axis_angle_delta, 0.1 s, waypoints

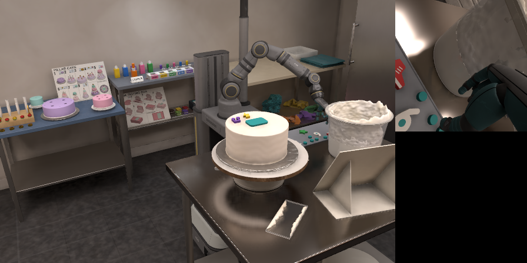R 427 337 103, 3 -20 -98, 98 18 -1, 29, tips 13 10 104, 12 68 105, 5 37 62. Base. Camera 1787 -978 895, -83 37 -42, 43 90 -4

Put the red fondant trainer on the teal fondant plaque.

position: 0.2 7.4 -3.8; rotation: 0.11 -0.11 0.99 2.7; gripper: 2.9; thumb: 0.0 0.0 0.0; index: 0.0 0.0 0.0; middle: 0.0 0.0 0.0
base: 0.0 0.0 0.0
